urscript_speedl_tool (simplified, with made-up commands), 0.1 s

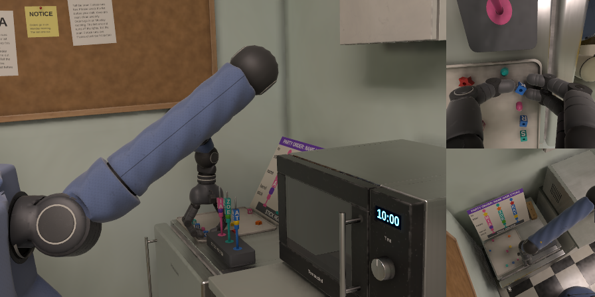R -83 590 1643, -6 100 -2, -97 -6 -24, 18, tips 0 -21 159, 15 20 160, -15 19 160. Base. Camera 597, -1 18 98, 100 5 0

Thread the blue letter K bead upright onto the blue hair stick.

speedl(in_tool([0.000, 0.000, 0.000, 0.00, 0.00, 0.00]), a=5)
rq_move(228)
set_thumb([0.000, 0.023, 0.000])
set_index([0.000, -0.020, 0.000])
set_middle([0.000, -0.017, 0.000])
set_base([0.000, 0.000, 0.00])
